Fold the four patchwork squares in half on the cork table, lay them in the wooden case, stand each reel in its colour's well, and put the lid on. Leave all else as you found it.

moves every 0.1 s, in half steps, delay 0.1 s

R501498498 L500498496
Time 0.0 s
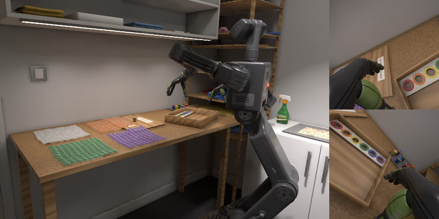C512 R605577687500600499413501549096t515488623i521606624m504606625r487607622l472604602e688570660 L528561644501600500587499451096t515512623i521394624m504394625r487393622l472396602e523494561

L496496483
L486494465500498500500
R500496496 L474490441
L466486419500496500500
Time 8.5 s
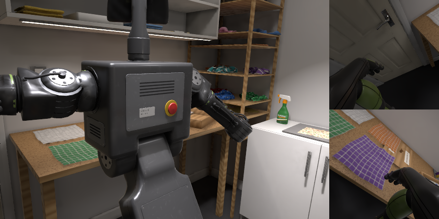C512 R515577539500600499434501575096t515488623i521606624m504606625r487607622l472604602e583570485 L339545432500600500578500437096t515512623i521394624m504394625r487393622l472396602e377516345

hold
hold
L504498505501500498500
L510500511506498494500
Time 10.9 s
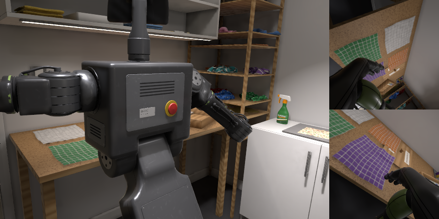C512 R514577539500600499434501575096t515488623i521606624m504606625r487607622l472604602e583570486 L369534486533474591493403475096t515512623i521394624m504394625r487393622l472396602e368522361

L495478556508464382500
L515446573517468383500
L523440576518472381500
L523456569513474378500
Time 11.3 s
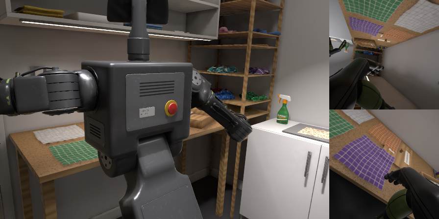C512 R514577539500600499434501575096t515488623i521606624m504606625r487607622l472604602e583570486 L366529499477465591428444460096t515512623i521394624m504394625r487393622l472396602e365528371

L521480556508478375500
L519498545505480380500
L490506541503472402500
L462508538501464427500
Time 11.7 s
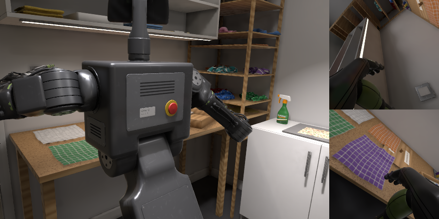C512 R514577539500600499434501575096t515488623i521606624m504606625r487607622l472604602e583570486 L369526512441502581422524443096t515512623i521394624m504394625r487393622l472396602e365539386

L454518532499460438500
L459530524495460440500e522544566
L466544516492462441500e527546562
L476552508490466441500e529544556
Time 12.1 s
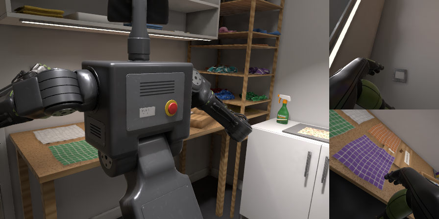C512 R514577539500600499434501575096t515488623i521606624m504606625r487607622l472604602e583569485 L360532519431538561464555425096t515512623i521394624m504394625r487393622l472396602e368549401

L489560502487468442500e531542553
L501564498486472444500e533538549
L510566495485474445500e535536546
L518566490483478449500e535532541
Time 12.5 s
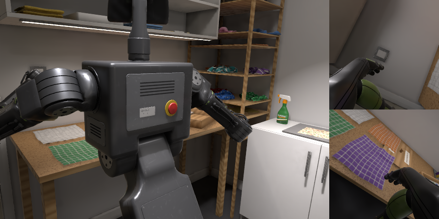C512 R514577539500600499434501575096t515488623i521606624m504606625r487607622l472604602e583570485 L358547520444572540509554416096t515512623i521394624m504394625r487393622l472396602e375558412

L526564488482480453500e534528536
L530558486483482456500e532524532
L533552485482486460500e531522529
L534546484483490463500e528518527
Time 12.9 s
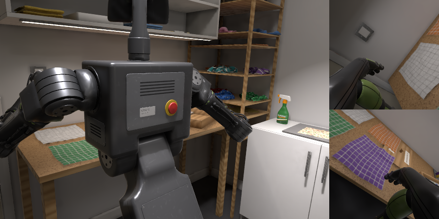C512 R514577539500600499434501575096t515488623i521606624m504606625r487607622l472604602e583569485 L364562517470593522539533414096t515512623i521394624m504394625r487393622l472396602e383564420

L533538485484490469500e526516523
L530532486485492474500e523514519
L525526487487494480500e519510515
L510528485487498487500e512508507
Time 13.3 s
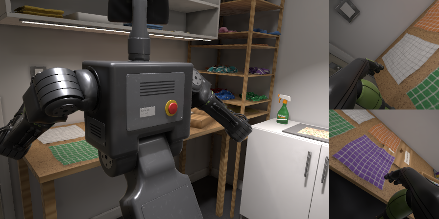C512 R514577539500600499434501575096t515488623i521606624m504606625r487607622l472604602e583570485 L373572514493599509551511415096t515512623i521394624m504394625r487393622l472396602e389568425

L501530484488500493500e508508503
L499518487492502497500e504504500
L500504493
hold
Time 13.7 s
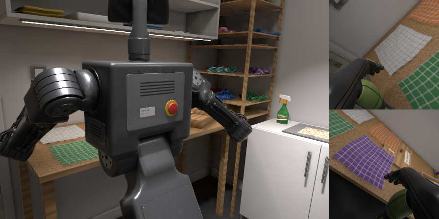C512 R514577539500600499434501575096t515488623i521606624m504606625r487607622l472604602e583569485 L374578511500600501552500414096t515512623i521394624m504394625r487393622l472396602e391570426

L501498498500500500500
hold
L499498497
hold
L498498496
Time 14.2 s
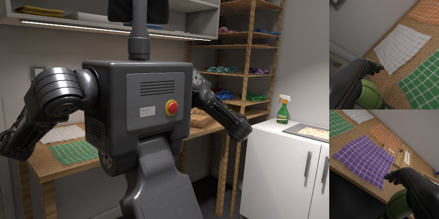C512 R514577539500600499434501575096t515488623i521606624m504606625r487607622l472604602e583569485 L374578511500600500552500414096t515512623i521394624m504394625r487393622l472396602e391570426

L499498494
L499498494
hold
hold
R478500498t500504501i500496501m500495500r500495500l500497502 Lt500496501i500504501m500505500r500505500l500503502
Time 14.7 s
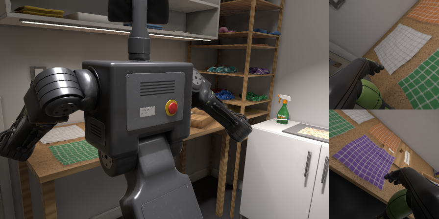C512 R514577539500600499434501575096t515488623i521606624m504606625r487607622l472604602e583569485 L374578511500600500552500414096t515512623i521394624m504394625r487393622l472396602e390570426

R452500501500498500500t500512501i500488501m500488500r500488500l500491505 L499500497t500489501i500512501m500512500r500512500l500509505
R429502505500496500500t500511501i500487501m500488500r500488500 L498502499i500513501m500512500r500512500
R413502507502494501500t500513500i500488500m500488500r500488500l501491504 L497504501t500487500i500512500m500512500r500512500l501509504
R407502505502494501500t500511500i500489500m500488500r500488500l501491503 L497504501t500488500i500511500m500512500r500512500l501510503
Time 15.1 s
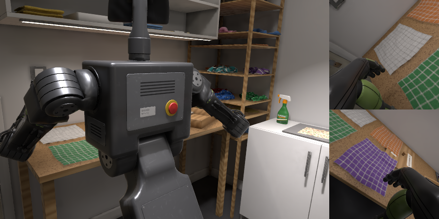C512 R505578540500600498433501574083t515498624i521595626m504596625r488596622l472597606e582566494 L374578511500600500552500414083t515503624i521405626m504404625r488403622l472403606e390570426

R405504504t500512500i500489500m500488500r500488500l501491502e453472586 L498504499t500487500i500511500m500512500r500512500l501509502
R408504503501496503500t500513500i500489500m500488500r500488500l500486501e435496573 L499504497t500486500i500511500m500512500r500512500l500514501
R408502503501496503500t500502500i500501500m500499500r500495500l500494500e416522558 L499504497t500498500i500499500m500501500r500505500l500506500
R405502504501496503500t500510499i500496499m500498499r500495500l500495500 L499504497t500490500i500504500m500502500r500505500l500505500
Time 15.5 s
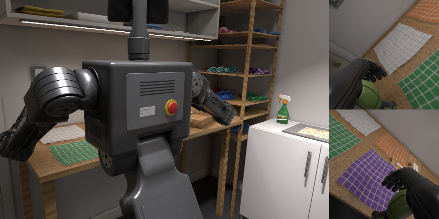C512 R485579542500600499430501572056t515511624i521582626m504582625r488582622l473585609e572560513 L374580511500600500552500414055t515488624i521418626m504418625r488418622l473415609e391570425

R404502503501494503500t500502500i500495500m500495500r500496500l500497500 L498502499t500498500i500505500m500505500r500504500l500503500
R406504502t500503500i500495500m500495500 L498504499t500497500i500505500m500505500
R408504503502496501500t500501500i500496500m500496500 L498504499t500499500i500504500m500505500
R408504503502494501500t500509499i500496499 L498504499t500489498i500506499m500502499r500501500
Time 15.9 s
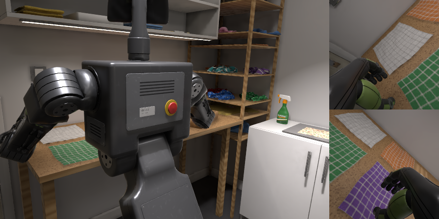C512 R464581543500600499428501570046t515517624i521577625m504577625r488577622l473579609e550568521 L373581512500600500552500414045t515483624i521423626m504423625r488423622l473422609e391571425

R408502503t501521496i500490498m500496499 L500502500500498500500t500498500i500502500m500502500
R407502505500496500500t500504500i500498500m500498500 L501502498t500492499i500505500m500503500
R407504505500496500500t500494501i500503501 L498502499t500505501i500498501m500500501
R410504504502496501500m500501501 L498504499i500498500
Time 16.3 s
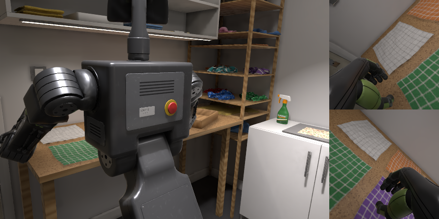C512 R444582545501600499426501567027t516530622i521570624m504574625r488576622l473578609e528570524 L373582512500600500552500415037t515478624i521427625m504425625r488424622l473422609e391571425

R410504504502494501500 L498504499m500499500
R410504504 L500504500
R412504504501496503500 L500502500
R430502503 L501500498
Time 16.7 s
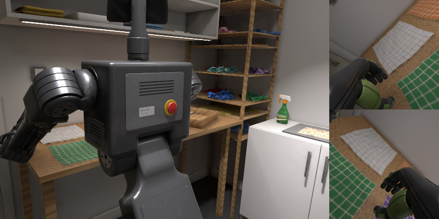C512 R423583546501600499423501564041t515519624i521575625m504575625r488576622l473578609e510569524 L372584513500600500552500415041t515481625i521425626m504425625r488424622l473422609e392571425

R454500502502498501500 L501500498
R481500500
R497498501
hold
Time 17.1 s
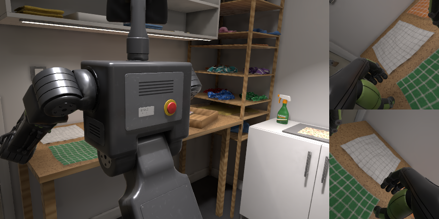C512 R412584547501600500422500563042t515519624i521575625m504576626r488576622l473578609e501566523 L372584513500600500552500415042t515481625i521425625m504425625r488424622l473422609e392572425

hold
hold
hold
R502496497
L503496499
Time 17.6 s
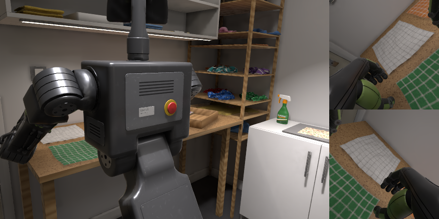C512 R412584547500600500422500563042t515519624i521575625m504576626r488576622l473578609e501566523 L372584513500600500552500415042t515481625i521425625m504425625r488424622l473422609e392572425

hold
hold
hold
R502508501 L503510502
R502522504 L504522505
